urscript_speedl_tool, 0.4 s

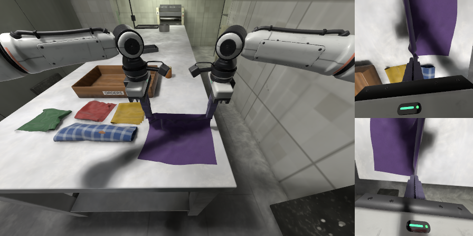R 131 330 355, 1 99 10, 1 -10 99, 2. L -119 329 359, 0 100 9, -2 9 -100, 2. Base. Head 0 45. Camera 428, 0 71 71, 100 0 0

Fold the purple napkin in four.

speedl(in_tool([0.002, -0.058, 0.022, 0.12, 0.00, 0.00]), a=5) # right
rq_move(255) # right
speedl(in_tool([-0.003, 0.048, 0.025, -0.13, -0.01, 0.02]), a=5) # left
rq_move(255) # left
set_base([0.000, 0.000, 0.000])
set_head([0.00, 0.00])
